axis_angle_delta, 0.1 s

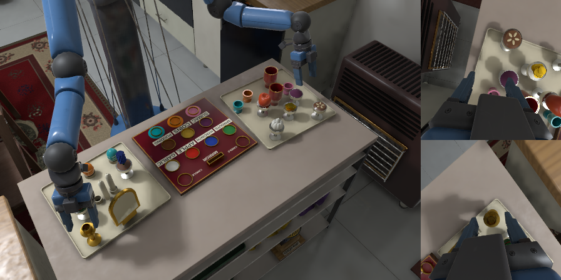R 634 -533 120, 30 -17 -94, -50 -87 0, 61. L 603 430 108, 35 1 -94, 2 -100 0, 70. Base. Camera 1229 -521 1029, -51 38 -77, 62 78 -2

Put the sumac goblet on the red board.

right position: 0.0 0.0 0.0
left position: 0.1 -0.8 0.1; rotation: 0.07 0.09 0.99 4.5
base: 0.0 0.0 0.0
